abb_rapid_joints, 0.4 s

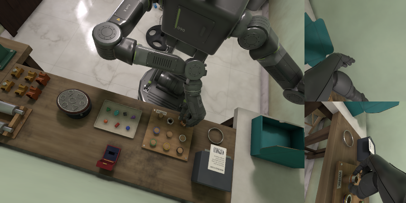R joints 97 1 -92 108 -138 73 -147, 432 164 45, 48 -14 -86, 32 95 3, 12, tips 15 27 124, 15 65 125, 6 44 69, -10 41 62, -21 40 55. L joints 18 65 62 143 73 -90 141, 358 385 378, 85 -51 10, -51 -77 38, 96, tips 15 12 123, 21 -106 124, 4 -106 125, -13 -107 122, -28 -104 102. Torso joints 188. Camera 686 82 685, -38 -11 -92, -48 87 9
T_ROB_R: MoveAbsJ [97.1,1.2,-92.2,107.5,-138.4,72.9,-146.8], vmax, fine, tool0;
T_ROB_R: g_MoveTo 12.4;
T_ROB_R: Set_thumb [14.9,27.1,123.6];
T_ROB_R: Set_index [15.2,64.8,125.3];
T_ROB_R: Set_middle [6.2,44.1,68.8];
T_ROB_R: Set_ring [-9.8,40.6,61.6];
T_ROB_R: Set_little [-21.0,40.4,55.3];
T_ROB_L: MoveAbsJ [17.9,64.8,61.8,142.6,73.0,-90.1,141.3], vmax, fine, tool0;
T_ROB_L: g_MoveTo 96.0;
T_ROB_L: Set_thumb [15.0,11.9,123.1];
T_ROB_L: Set_index [21.1,-105.6,124.2];
T_ROB_L: Set_middle [4.0,-106.2,125.3];
T_ROB_L: Set_ring [-12.6,-106.9,121.5];
T_ROB_L: Set_little [-28.2,-104.3,102.2];
Set_torso [187.6];

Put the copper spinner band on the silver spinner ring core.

T_ROB_R: g_MoveTo 14.2;
T_ROB_R: Set_thumb [15.0,25.3,123.7];
T_ROB_R: Set_index [15.2,66.6,125.6];
T_ROB_R: Set_middle [6.2,44.2,68.8];
T_ROB_R: Set_ring [-9.9,40.8,61.3];
T_ROB_R: Set_little [-20.6,40.4,55.3];
